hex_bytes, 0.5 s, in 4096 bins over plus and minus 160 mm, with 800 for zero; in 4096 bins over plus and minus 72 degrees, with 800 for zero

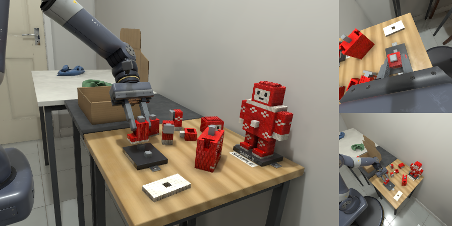R -64 236 623, 34 73 -59, -87 0 -50, 31. Base. Camera 321, 2 30 95, 100 -6 0

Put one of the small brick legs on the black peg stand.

7B47FB8617FB800805FC8800800800
